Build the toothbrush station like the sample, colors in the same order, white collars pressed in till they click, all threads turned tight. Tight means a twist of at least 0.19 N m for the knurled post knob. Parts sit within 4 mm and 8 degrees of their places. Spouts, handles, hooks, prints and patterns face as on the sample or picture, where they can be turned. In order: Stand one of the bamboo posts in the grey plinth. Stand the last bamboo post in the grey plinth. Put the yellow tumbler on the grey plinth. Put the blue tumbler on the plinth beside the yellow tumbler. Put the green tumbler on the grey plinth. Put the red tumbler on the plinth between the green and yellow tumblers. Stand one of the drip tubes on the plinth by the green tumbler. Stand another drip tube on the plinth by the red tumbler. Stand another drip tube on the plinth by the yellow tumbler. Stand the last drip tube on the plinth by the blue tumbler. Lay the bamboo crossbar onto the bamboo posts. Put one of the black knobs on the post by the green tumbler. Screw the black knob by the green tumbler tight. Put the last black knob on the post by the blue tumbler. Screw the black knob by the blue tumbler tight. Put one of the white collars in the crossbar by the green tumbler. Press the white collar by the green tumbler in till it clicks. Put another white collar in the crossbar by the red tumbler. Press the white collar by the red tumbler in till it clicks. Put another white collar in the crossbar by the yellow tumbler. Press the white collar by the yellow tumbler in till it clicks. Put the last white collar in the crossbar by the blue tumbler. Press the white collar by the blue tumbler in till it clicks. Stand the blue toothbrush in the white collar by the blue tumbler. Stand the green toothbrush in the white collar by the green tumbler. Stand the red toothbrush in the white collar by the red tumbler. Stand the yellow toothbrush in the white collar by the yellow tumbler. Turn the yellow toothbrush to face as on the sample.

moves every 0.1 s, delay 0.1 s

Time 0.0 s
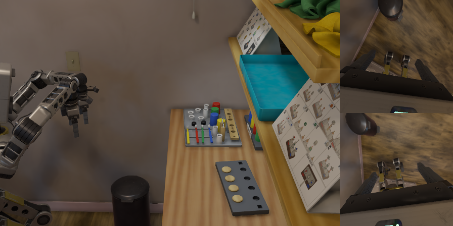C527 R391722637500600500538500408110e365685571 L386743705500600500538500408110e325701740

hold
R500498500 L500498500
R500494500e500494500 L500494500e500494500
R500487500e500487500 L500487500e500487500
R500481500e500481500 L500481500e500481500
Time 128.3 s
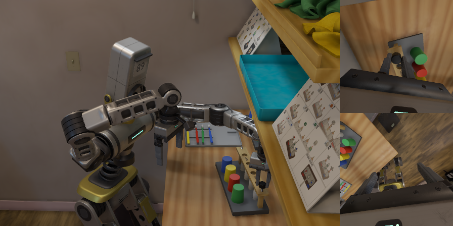C527 R499681521500600500448500415110e432644502 L590744561500600500408500538027e553697622

L500510500
L500509500
L500506500
hold
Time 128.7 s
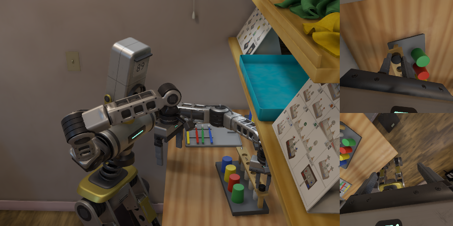C527 R499681521500600500448500415110e432644502 L590747561500600500408500539027e553698623

L500502500
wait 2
L500502500500512500497
L500502500500525500500
L500502500500539500500
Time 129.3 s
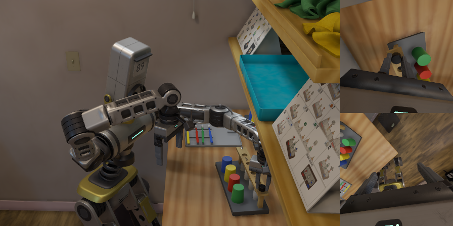C527 R499681521500600500448500415110e432644502 L590747561500600500416500554027e553698623

L500502500500548500500
L500502500500553500500
L500502500500554500500
L500502500500555500500
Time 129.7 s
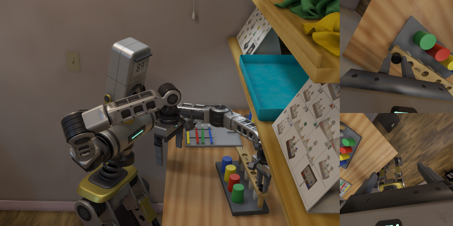C527 R499681521500600500448500415110e432644502 L590747561500600500473500596027e553698623

L500502500500555500500
L500502500500554500500
L500502500500554500500
L500502500500555500500
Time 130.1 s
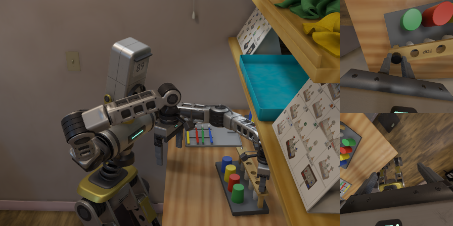C527 R499681521500600500448500415110e432644502 L590747561500600500549500587027e553698623

L500502500500555500500
L500502500500554500500
L500502500500554500500
L500501500500554500500
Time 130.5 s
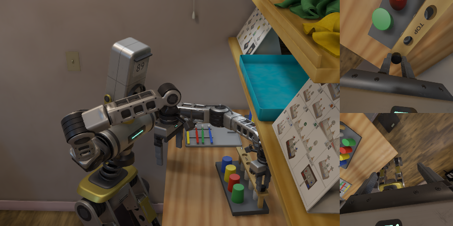C527 R499681521500600500448500415110e432644502 L590747561500600500596500527027e553698623

L500501500500555500500
L500501500500555500500
L500501500500554500500
L500501500500553500500
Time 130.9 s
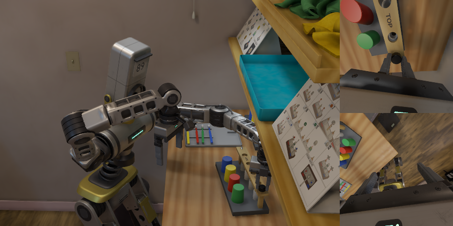C527 R499681521500600500448500415110e432644502 L590747561500600500587500450027e553698623

L500501500500554500500
L500501500500554500500
L500501500500554500500
L500501500500553500500
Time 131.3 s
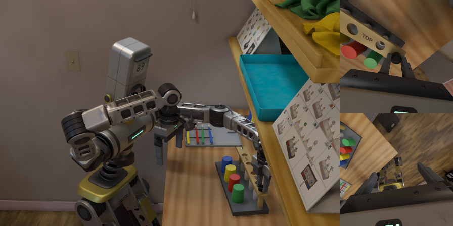C527 R499681521500600500448500415110e432644502 L590747561500600500526500403027e553698623

L500501500500553500500
L500501500500554500500
L500501500500553500500
L500501500500547500500
